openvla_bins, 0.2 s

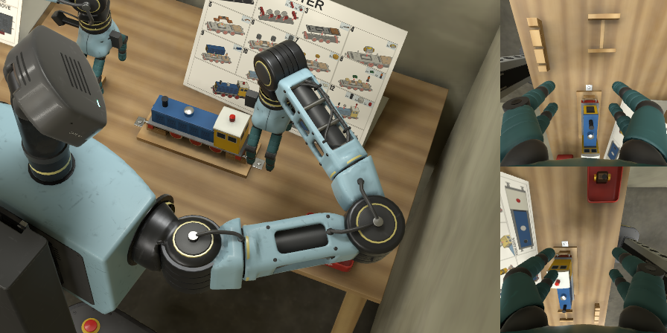R 36 -47 1527, -6 54 84, -35 78 -52, 79, tips 19 -48 131, 19 48 131, -19 48 131, -19 -48 131. L -292 -193 1634, -5 54 84, 38 -77 51, 80, tips 19 48 131, 19 -48 131, -19 -48 131, -19 48 131. Base. Camera 1459, 6 -54 -84

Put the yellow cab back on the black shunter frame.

done
